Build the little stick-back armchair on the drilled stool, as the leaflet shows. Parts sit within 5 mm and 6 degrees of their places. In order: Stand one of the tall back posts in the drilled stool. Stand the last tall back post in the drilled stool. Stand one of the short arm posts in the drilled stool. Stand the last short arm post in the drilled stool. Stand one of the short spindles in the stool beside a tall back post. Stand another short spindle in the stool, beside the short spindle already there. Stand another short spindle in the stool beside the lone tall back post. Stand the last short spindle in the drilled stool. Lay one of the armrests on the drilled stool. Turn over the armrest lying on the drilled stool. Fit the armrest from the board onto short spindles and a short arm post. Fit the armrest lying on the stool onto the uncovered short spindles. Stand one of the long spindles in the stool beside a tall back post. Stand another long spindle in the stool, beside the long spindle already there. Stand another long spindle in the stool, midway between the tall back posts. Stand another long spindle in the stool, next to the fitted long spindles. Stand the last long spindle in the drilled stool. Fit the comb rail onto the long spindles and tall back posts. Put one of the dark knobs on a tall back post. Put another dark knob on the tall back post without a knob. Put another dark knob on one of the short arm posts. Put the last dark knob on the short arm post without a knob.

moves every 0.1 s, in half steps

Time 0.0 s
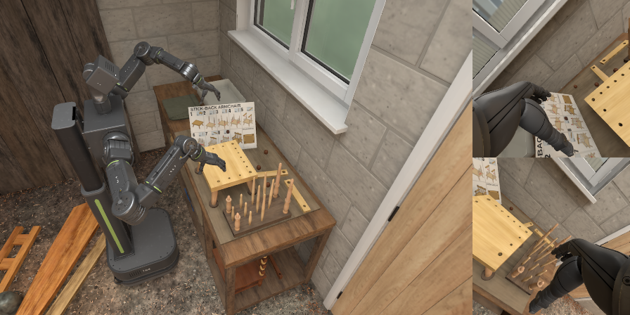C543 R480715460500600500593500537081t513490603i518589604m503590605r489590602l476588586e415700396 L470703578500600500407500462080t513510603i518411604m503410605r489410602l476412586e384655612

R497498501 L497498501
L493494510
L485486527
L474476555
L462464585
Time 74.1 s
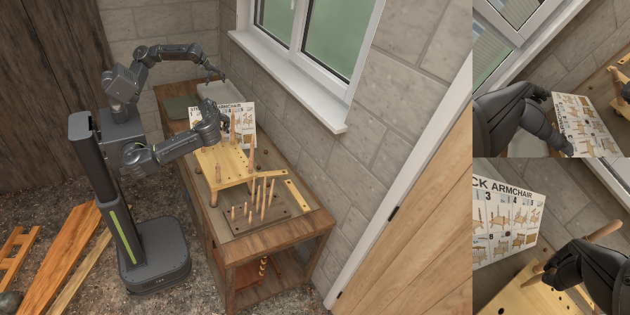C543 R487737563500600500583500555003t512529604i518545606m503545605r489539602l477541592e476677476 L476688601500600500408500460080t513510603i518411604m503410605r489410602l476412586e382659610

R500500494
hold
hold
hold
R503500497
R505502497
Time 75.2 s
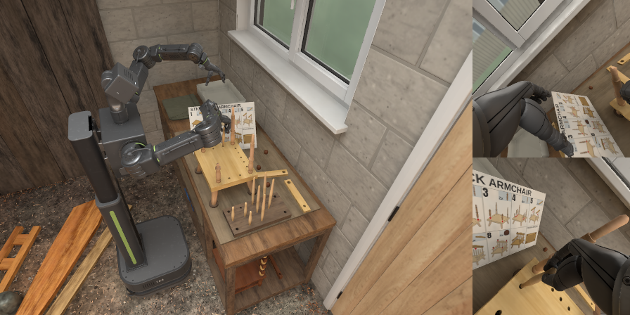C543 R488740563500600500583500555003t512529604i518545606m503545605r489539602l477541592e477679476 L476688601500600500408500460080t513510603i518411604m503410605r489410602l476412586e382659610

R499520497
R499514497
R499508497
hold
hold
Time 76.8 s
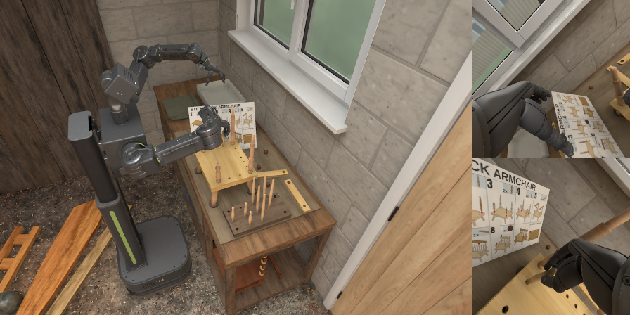C543 R487746562500600500583500555009t512526604i518548606m503548605r489542602l477544592e477682476 L476688601500600500408500460080t513510603i518411604m503410605r489410602l476412586e382659610

Rt500498500i500506500r500508500l500511500
Rt501500500m500504500r500508499
Rr500508500
R499494497t500499500i500502499m500502500r500506500l500505500
R499478497t500497500i500503499m500504500r500506500l500505500e496484499
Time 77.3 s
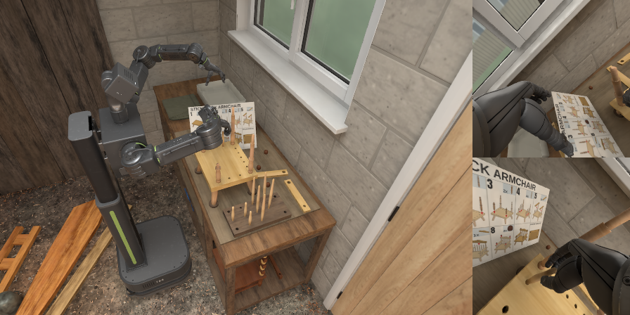C543 R487745562500600500583500555016t513525604i518554605m503554605r489554602l477556592e477682476 L476688601500600500408500460080t513510603i518411604m503410605r489410602l476412586e382659610

R499458496r500504500
R497440489i500502500
R495432475
R492444445
R489462415e510466421
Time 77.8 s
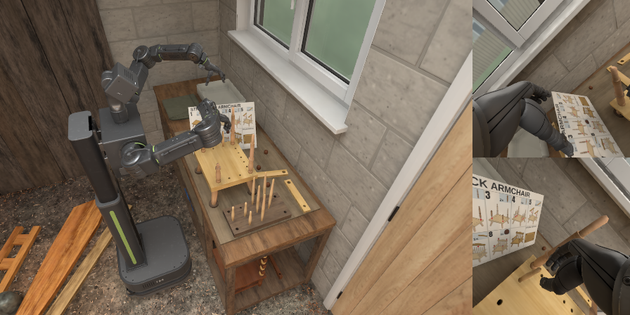C543 R486734557500600500583500555021t513523604i518556605m503557605r489557602l477559592e477676471 L476688601500600500408500460080t513510603i518411604m503410605r489410602l476412586e382659610

R490484388
R495498372
R505514367
R515526368
R528536374e501524379
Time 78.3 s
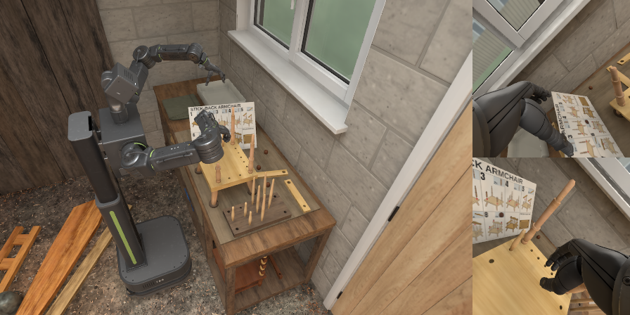C543 R487735532500600500583500555021t513523604i518556605m503557605r489557602l477559592e480674447 L476688601500600500408500460080t513510603i518411604m503410605r489410602l476412586e382659610

R537544377e494528381
R543550384e488534387
R549552387e482540391
R552554389e476542398
R554554389
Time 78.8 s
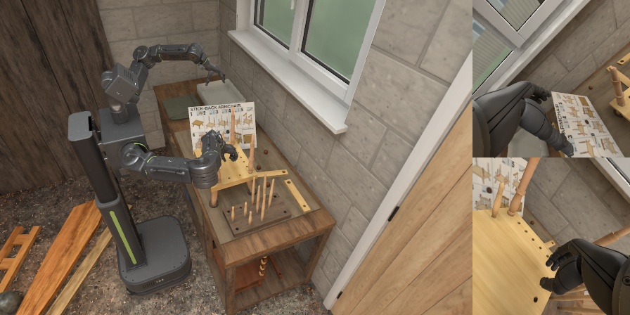C543 R496745510500600500583500555021t513523604i518556605m503557605r489557602l477559592e477681423 L476688600500600500408500460080t513510603i518411604m503410605r489410602l476412586e382660610

R554556391
R554556391
R554556391
R554554391
R553554393
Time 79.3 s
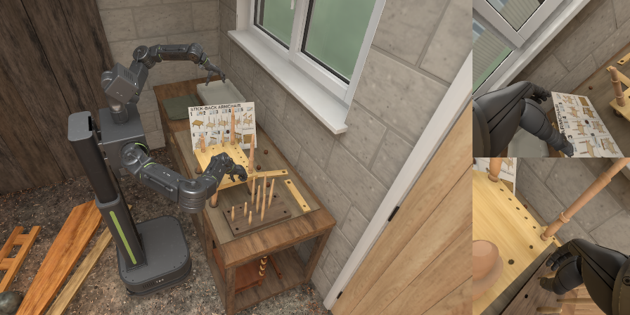C543 R509758484500600500583500555021t513523604i518556605m503557605r489557602l477559592e469690404 L476688600500600500408500460080t513510603i518411604m503410605r489410602l476412586e382659610

R553554393
R552554397
R547554406
R535556431e483530482 Le504500499
R520558458
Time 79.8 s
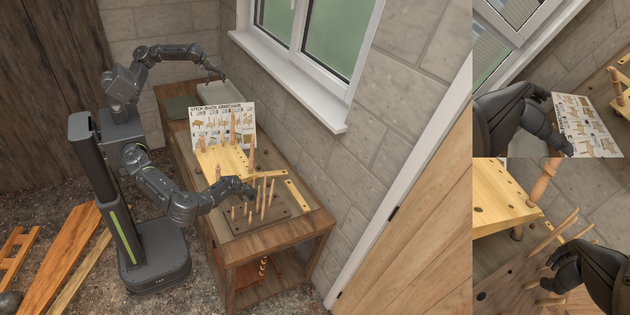C543 R519770465500600500583500555021t513523604i518556605m503557605r489557602l477559592e461697394 L476688600500600500408500460080t513510603i518411604m503410605r489410602l476412586e382659610

R508556482
R502550494
R499534497
hold
hold
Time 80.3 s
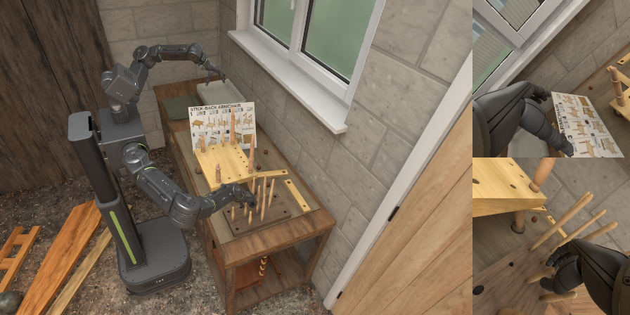C543 R520779464500600500583500555021t513523604i518556605m503557605r489557602l477559592e462700395 L476688600500600500408500460080t513510603i518411604m503410605r489410602l476412586e382659610

hold
R497498501
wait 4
R497498503
hold
hold
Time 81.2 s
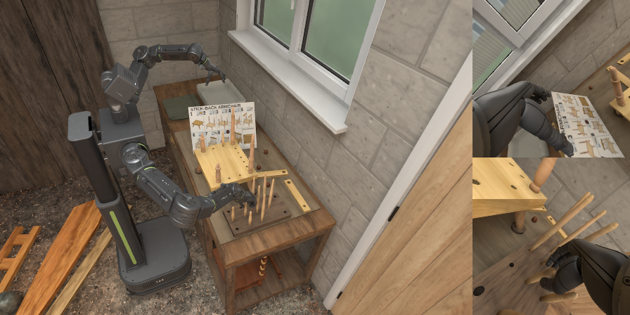C543 R520778464500600500583500555021t513523604i518556605m503557605r489557602l477559592e462701396 L476688600500600500408500460080t513510603i518411604m503410605r489410602l476412586e382659610

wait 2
R497500501
Rt500503500i500498500m500497500r500498500l500497500
Rt500505500i500496500m500495500r500495500l500495500
R497498501m500495500l500495500
Rt500504500i500496500m500495500r500495500l500495500
Rt500504500i500496500m500495500r500495500l500495500
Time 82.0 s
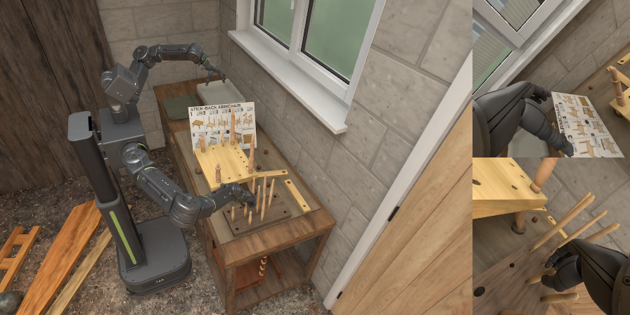C543 R520779464500600500583500555011t513528604i518552605m503551605r489551602l477553592e462701396 L476688600500600500408500460080t513510603i518411604m503410605r489410602l476412586e382659610

Ri500496500m500495500r500495500l500495500
Rt500504500i500496500m500494500r500495500l500495500
Rt500504500i500495500m500494500r500495500l500495500
Rt500499500i500495500r500495500l500495500
Rt500503499i500499499m500499499r500495500l500496500
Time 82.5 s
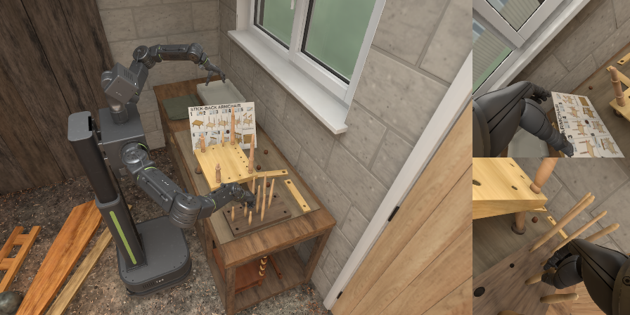C543 R520779464500600500583500555004t513529605i518547606m503544606r489543602l476545592e462701396 L476688600500600500408500460080t513510603i518411604m503410605r489410602l476412586e382659610

Rt500506498i500499499
Rt500508498i500498499m501499499l501498500
Rr500498500l501498500
Rt500505499i499496499m500497499
hold
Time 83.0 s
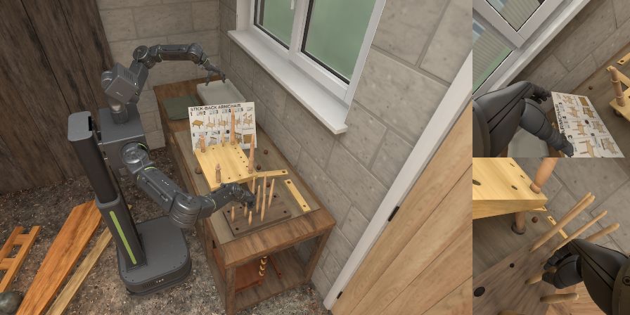C543 R520779464500600500583500555002t513531605i518548606m503545606r489540602l477542592e462701396 L476688600500600500408500460080t513510603i518411604m503410605r489410602l476412586e382659610

hold
R498478499
R498456499
R498432499
R497414501
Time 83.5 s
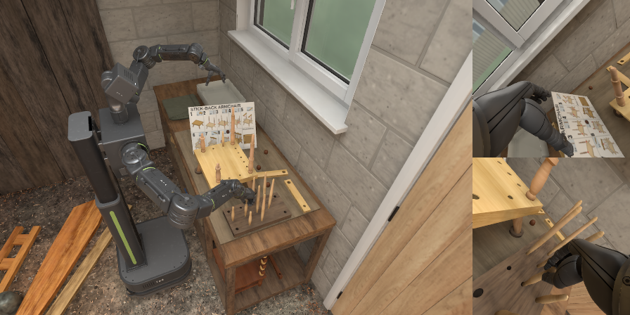C543 R520771464500600500583500555002t513531605i518548606m503544606r489540602l477541592e461699394 L476688600500600500408500460080t513510603i518411604m503410605r489410602l476412586e382659610

R497394503
R493378510
R482374530e496470499
R471382552e512464514
R460398578e528462530
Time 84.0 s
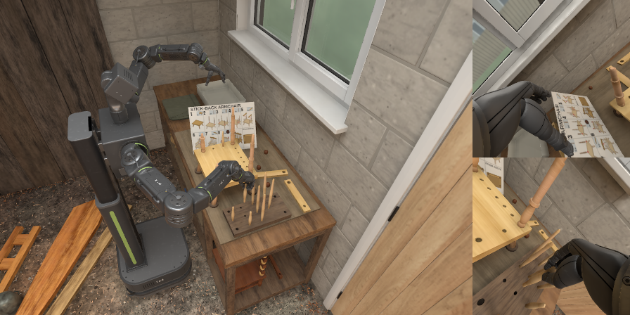C543 R517747470500600500583500555002t513531605i518548606m503544606r489540602l477541592e458694392 L476688600500600500408500460080t513510603i518411604m503410605r489410602l476412586e382659610

R451416594e538458544
R444434608e548456559
R441448613e553456571
R439462617e555458583
R438474621e556460594
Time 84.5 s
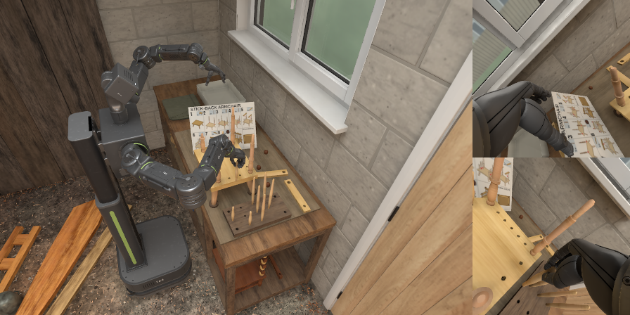C543 R506734493500600499584500555002t513531605i518548606m503544606r489540602l477541592e468685404 L476688600500600500408500460080t513510603i518411604m503410605r489410602l476412586e382660610

R436486622e554462606
R436492622e549466614
R436496622e543472621
R436498622e535476627
R436498622e527480632
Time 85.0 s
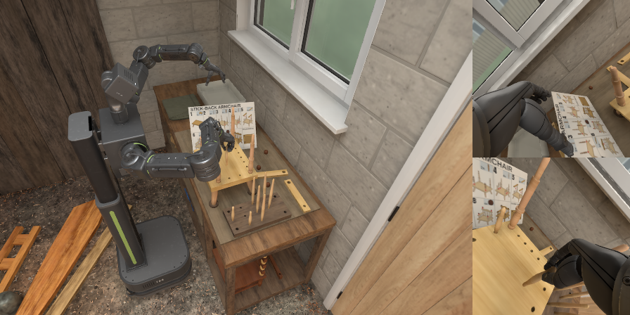C543 R493733519500600499583501555002t513531605i518548606m503544606r489540602l477541592e478678428 L476688600500600500408500460080t513510603i518411604m503410605r489410602l476412586e382659610

R436498622e514472639
R436498622e501464641
R436500622e491468640
R436498620e477468638
R440500615e467470628
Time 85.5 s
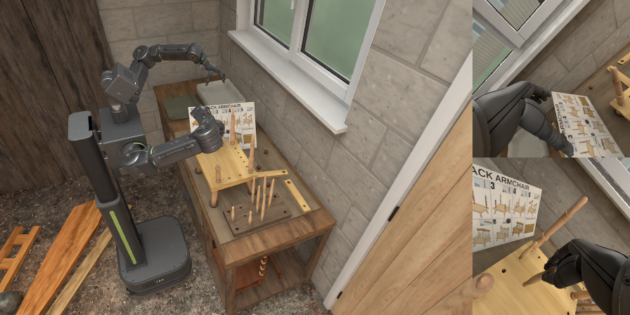C543 R479733546500600499583501555002t513531605i518548606m503544606r489540602l477541592e478671458 L476688601500600500408500460080t513510603i518411604m503410605r489410602l476412586e382659610

R452502592
R465508564
R481516534
R492522512
R497518501
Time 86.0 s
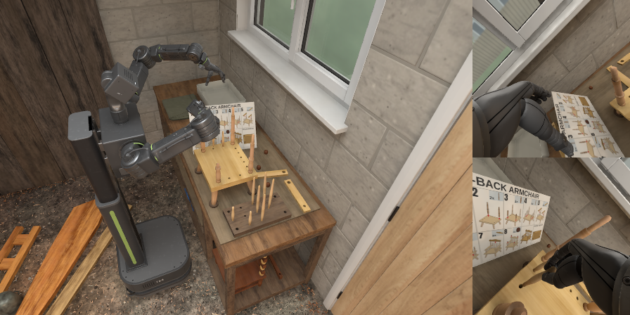C543 R474736557500600499583501555002t513531605i518548606m503544606r489540602l477541592e474670474 L476688601500600500408500460080t513510603i518411604m503410605r489410602l476412586e382659610

hold
R499502497
R499500497m501499500
hold
hold
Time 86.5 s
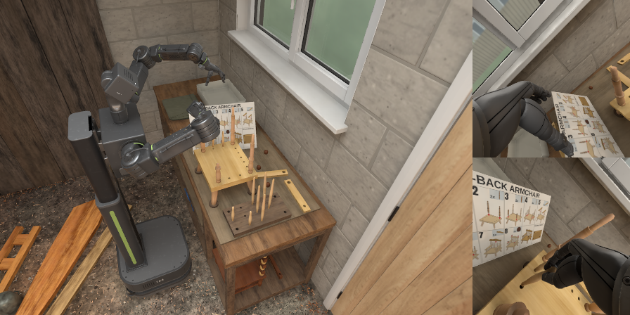C543 R474737557500600500583500555003t513531605i518548606m503545606r489540602l477541592e474671474 L476688601500600500408500460080t513510603i518411604m503410605r489410602l476412586e382659610

hold
hold
hold
R500498494
hold
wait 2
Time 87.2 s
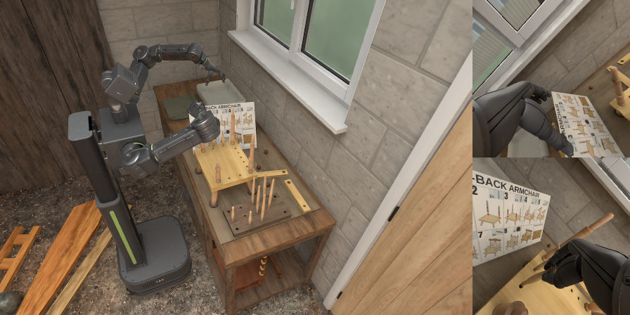C543 R474737557500600500583500555003t513531605i518548606m503545606r489540602l477541592e475671474 L476688601500600500408500460080t513510603i518411604m503410605r489410602l476412586e382659610

hold
R499502496
R499504496
R500506494
R500506494
R500510494
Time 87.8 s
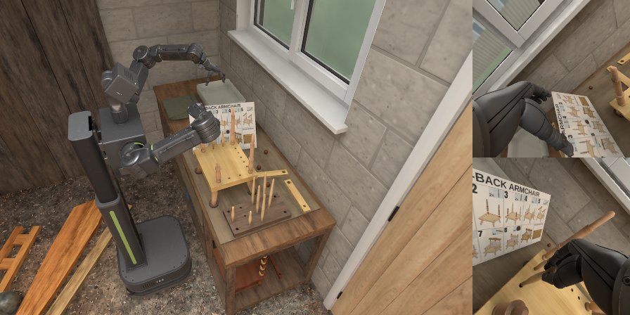C543 R474738556500600500583500555003t513531605i518548606m503545606r489540602l477541592e475671473 L476688601500600500408500460080t513510603i518411604m503410605r489410602l476412586e382659610

R499516496
R499520496
R497520497
R499514497
R499508497
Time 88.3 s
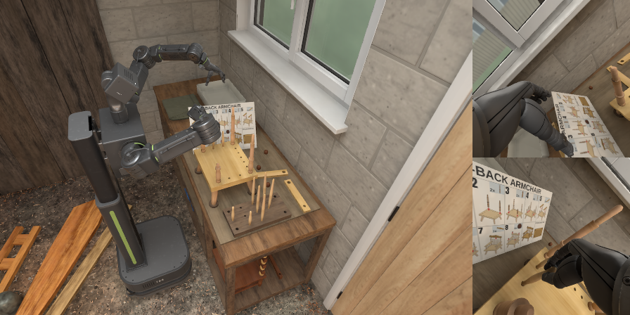C543 R474742556500600499583500555003t513531605i518548606m503545606r489540602l477541592e476673474 L476688601500600500408500460080t513510603i518411604m503410605r489410602l476412586e382659610

hold
hold
hold
R497504497
R494510498e498500506
R490516497
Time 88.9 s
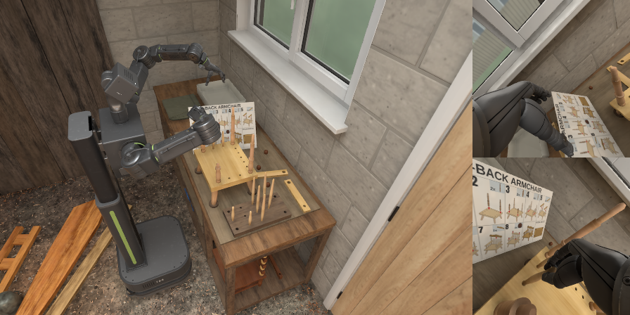C543 R474743556500600500583500555003t513531605i518548606m503545606r489540602l477541592e476674474 L476688601500600500408500460080t513510603i518411604m503410605r489410602l476412586e382659610

R490516497t500504499i500497499m500498499
Rt500501500i500499500m500499500
Rt500499500i500501500m500501500r500501500
Rt500499500i500502500m500502500r500502500l500502500
R499500497t500498500i500502500m500503500r500503500l500503500
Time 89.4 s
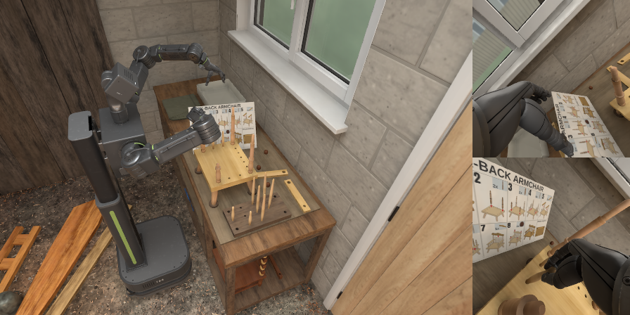C543 R473745556500600500583500555005t513530605i518549606m503546606r489540602l477542592e475674475 L476688601500600500408500460080t513510603i518411604m503410605r489410602l476412586e382659610

Rt500498500i500503500m500503500r500503500l500504500
Rt500495500i500505500m500507500r500507500l500507500
Rt500496499i500503499m500506499r500511500l500510500
Rr500508500
Rr500506500l500506500
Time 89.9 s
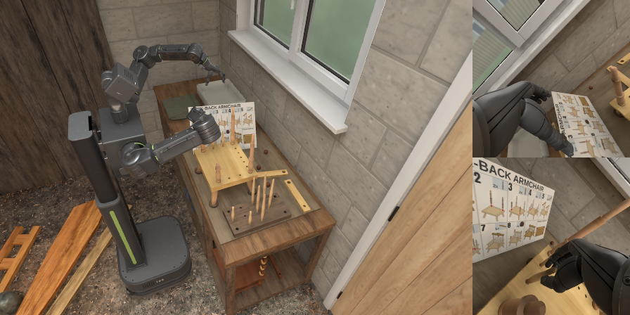C543 R473746556500600500583500555015t513525604i518553605m503553606r489551602l477552592e475674475 L476688601500600500408500460080t513510603i518411604m503410605r489410602l476412586e382659610

R499494497t500498500i500502500m500502500r500505500l500505500
R499478497t500497501i500503501m500503500r500505500l500505500
R499456496
R504440487500502500500t500498500i500502500
R511438472500506500500
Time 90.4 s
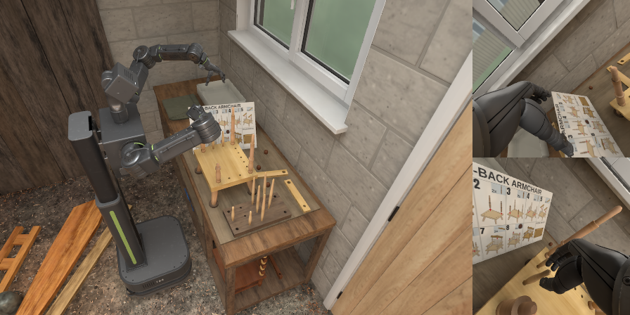C543 R473740556500600500584500555022t513522605i518556606m503556605r489557602l477559592e475672474 L476688601500600500408500460080t513510603i518411604m503410605r489410602l476412586e382659610

R526464443500510500500e507476446
R539494416500516500500e515488427
R551520394500520500500e520502412
R556534384500522500500e520514404
R558538378500522500500e517520400
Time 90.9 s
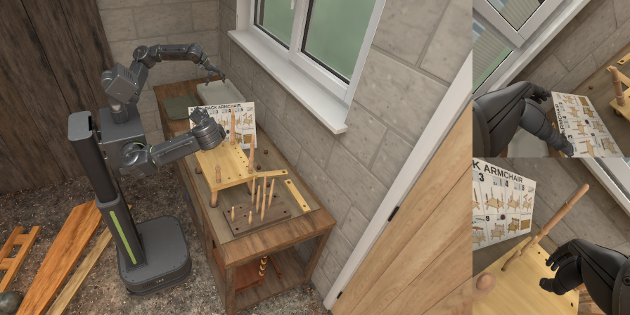C543 R480738542500600500588500547022t513522604i518557605m503557605r489557602l477559592e478669458 L476688601500600500408500460080t513510603i518411604m503410605r489410602l476412586e382659610

R558540378500522500500e511522399
R558540378498524499500e507524399
R558542378498524499500e501526398
R558540378498524499500e496530402
R558540378498522499500e489532402
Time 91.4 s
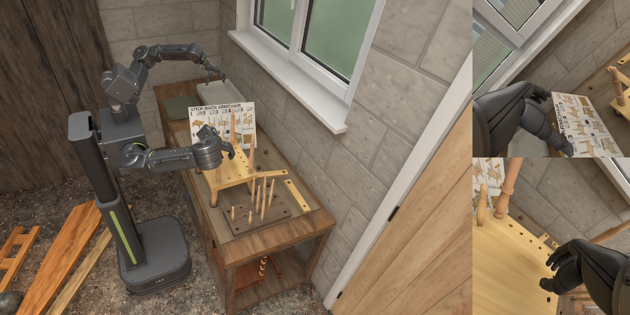C543 R494747514500600500595500530022t513522604i518557605m503557605r489557602l477559592e479675436 L476688601500600500408500460080t513510603i518411604m503410605r489410602l476412586e382659610

R558540378498522499500e483534402
R558540378500524500500e477534407
R557540380500524500500e473538407
R557540380500524500500e468552408
R557542380498522499500e464564409
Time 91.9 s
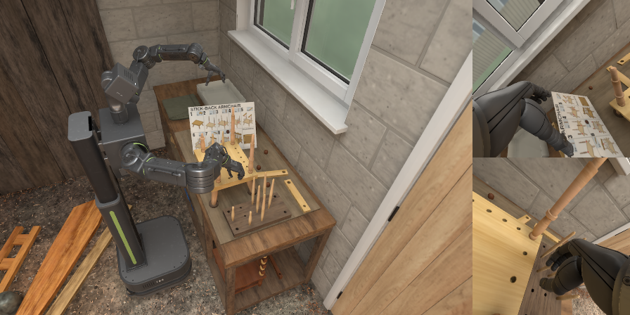C543 R507756488499600500599500513022t513522604i518557605m503557605r489557602l477559592e474683415 L476688600500600500408500460080t513510603i518411604m503410605r489410602l476412586e382660610

R558542378498524499500e461564418
R558540378498524499500e457558423
R558540378498524499500e457550436
R555540381498522499500e460538447
R552540391499520497500e470528463
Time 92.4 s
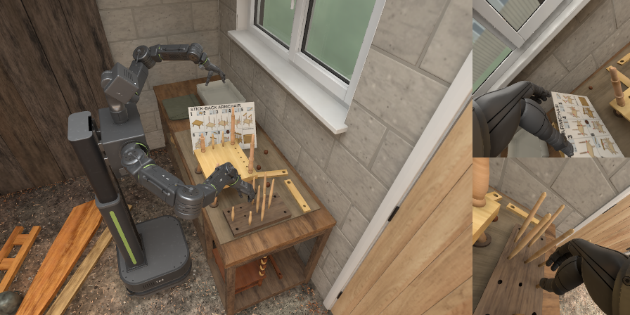C543 R518764465499600500600501498022t513522604i518557605m503557605r489557602l477559592e465695399 L476688600500600500408500460080t513510603i518411604m503410605r489410602l476412586e382660610

R539544418499516497500
R525552447
R510558474e506522508
R503554490500502500500e510524509 Le503504499
R499536497
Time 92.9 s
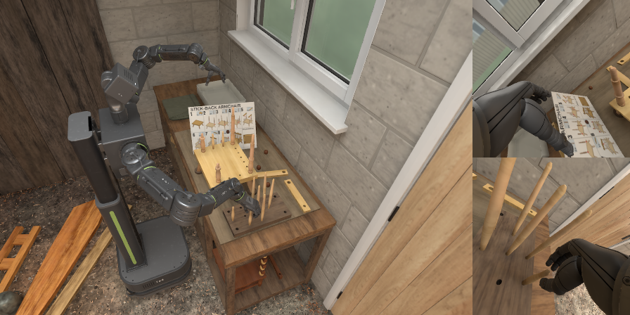C543 R525776451500600499599500489022t513522604i518557605m503557605r489557602l477559592e463699397 L476688600500600500408500460080t513510603i518411604m503410605r489410602l476412586e382660610

R497518501
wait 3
R498498499
hold
hold
R497498501
hold
hold
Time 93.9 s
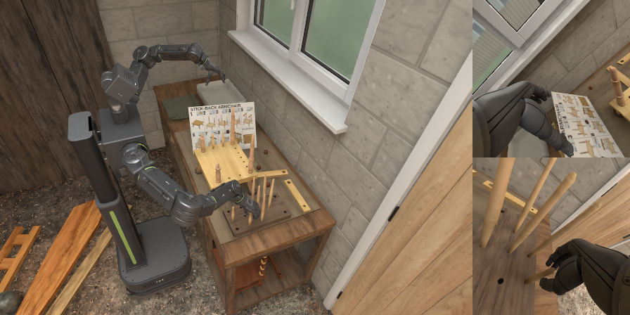C543 R525779451499600500599500489022t513522604i518557605m503557605r489557602l477559592e464700397 L476688600500600500408500460080t513510603i518411604m503410605r489410602l476412586e382660610

R497498503
Rt500503500i500498500m500497500r500497500l500497500
Rt500505500i500495500m500495500r500495500l500495500
Rt500505500m500495500r500495500
Rt500504500i500495500m500494500r500495500l500495500
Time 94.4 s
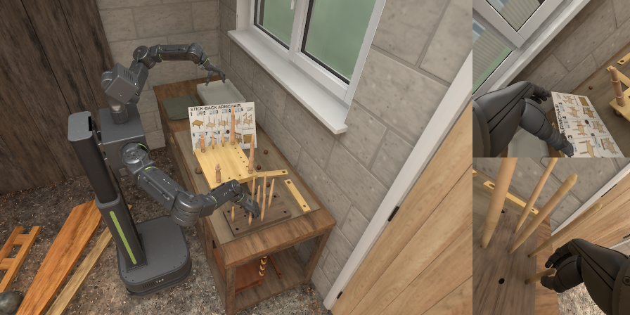C543 R525779451499600499599500489014t513526604i518553605m503552606r489553602l477555592e464700397 L476688600500600500408500460080t513510603i518411604m503410605r489410602l476412586e382660610

Rt500504500i500495500m500494500r500495500l500495500
Rt500504500i500495500m500494500r500495500l500495500
Rt500504500i500495500m500494500r500495500l500495500
Rt500504500i500495500m500495500r500495500l500495500
Rt500501500m500499499r500495500l500495500
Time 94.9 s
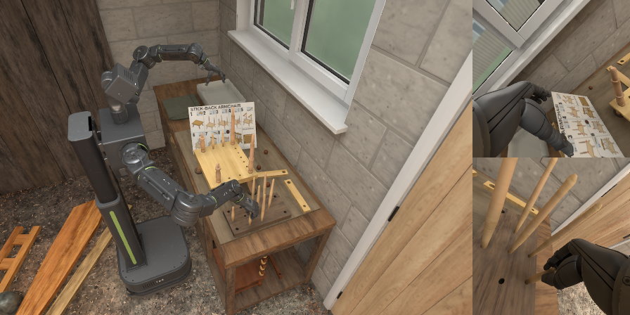C543 R525778451499600500599500489003t513529605i518547606m503544606r489545602l477546592e464700397 L476688600500600500408500460080t513510603i518411604m503410605r489410602l476412586e382660610

Rt500505498i499498499m500499499r501495500l500495500
Rt500506498
Rt501508498i500497499m500497499r500496500l500496500
Rt500506499
hold
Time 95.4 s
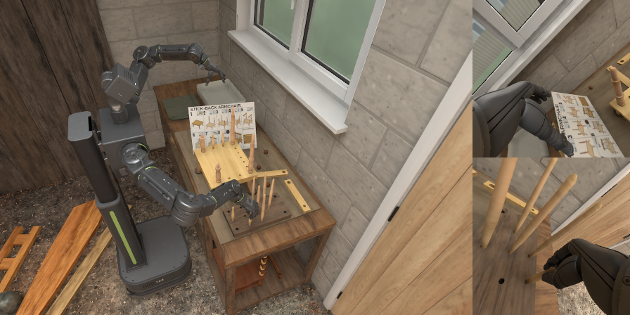C543 R525778451499600499599500489002t513531605i518547606m503544606r489539603l476541592e464700397 L476688600500600500408500460080t513510603i518411604m503410605r489410602l476412586e382660610

Ri499495498
hold
hold
R498478499
R498458499501500498500
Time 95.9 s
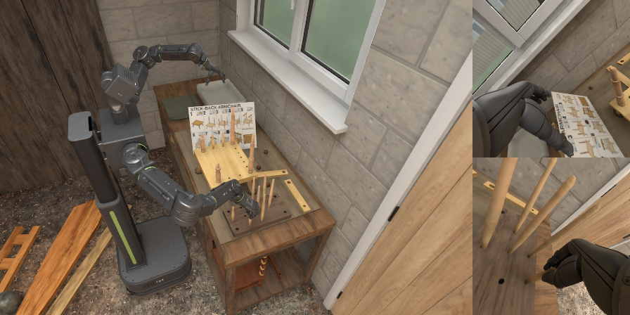C543 R525777451499600500599501489002t512531605i518547606m503544605r489538602l477540592e464700397 L476688600500600500408500460080t513510603i518411604m503410605r489410602l476412586e382660610

R498434499
R496424501
R496418507
R495416515
R490418539500496500500
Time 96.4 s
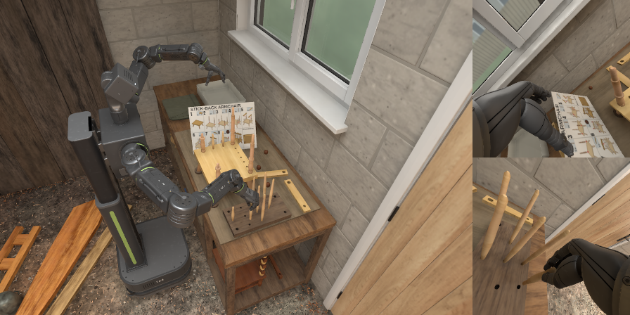C543 R525761453500600500599500489002t512531605i518547606m503544605r489538602l477540592e460697394 L476688600500600500408500460080t513510603i518411604m503410605r489410602l476412586e382660610

R484420564500494500500e522470524
R476424589500490500500e535464541
R473424605500490500500
R470426612499488502500
R471428617499488502500e547440576
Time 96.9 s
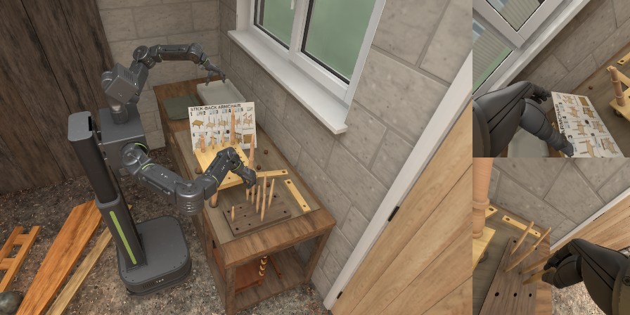C543 R521747470500600500600500495002t512531605i518547606m503544605r489538602l477540592e467690402 L476688600500600500408500460080t513510603i518411604m503410605r489410602l476412586e382660610

R470430619500488500500e543422587
R470436619500490500500e535406599
R470448619500490500500e530420602
R471462617500490500500e525436605
R475482599502490501500e517450592
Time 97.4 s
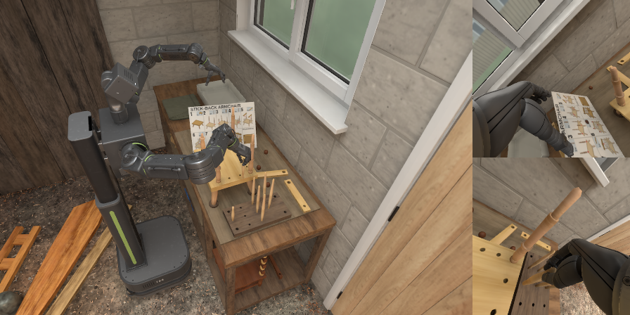C543 R515734498500600499600500503002t512531605i518547606m503544605r489538602l477540592e475674422 L476688600500600500408500460080t513510603i518411604m503410605r489410602l476412586e382659610

R481498574m501499500e511468571
R487512540
R493522515
R497518501
R499512497
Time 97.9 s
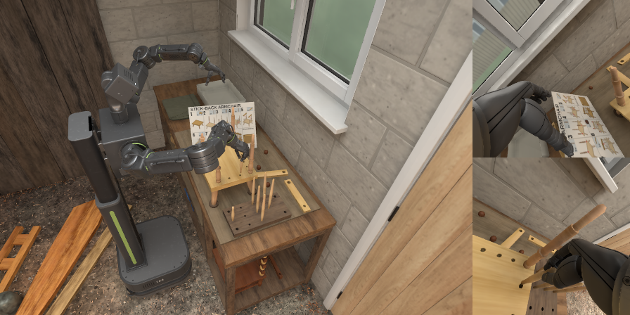C543 R513737505500600500600500505002t512531605i518547606m504544606r489538602l477540592e476671431 L476688600500600500408500460080t513510603i518411604m503410605r489410602l476412586e382660610

hold
hold
hold
R497500497
R494502494
R492504491
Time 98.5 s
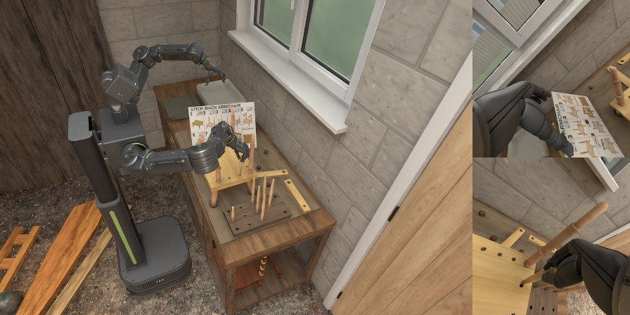C543 R512737505500600500600500506002t512531605i518547606m504544606r489538602l477540592e477671431 L476688600500600500408500460080t513510603i518411604m503410605r489410602l476412586e382660610

R492506491
R496510492
R497516495
R499522497
R498522499
